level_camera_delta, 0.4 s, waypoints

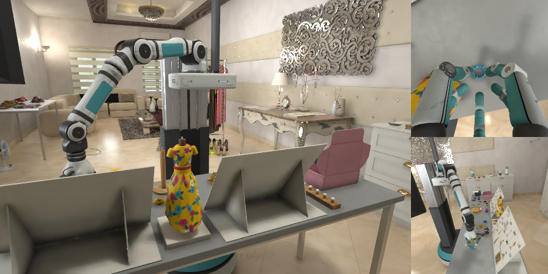R -456 434 801, 0 100 0, -63 0 78, 46, tips 0 -31 147, 29 -9 146, 19 25 147, -18 25 147, -29 -9 146. Base. Camera 493, 0 24 97, 100 -1 0

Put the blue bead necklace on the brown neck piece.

R501547502500500500501t500500500i500500500m500500500r500500500l500500500 B500500500
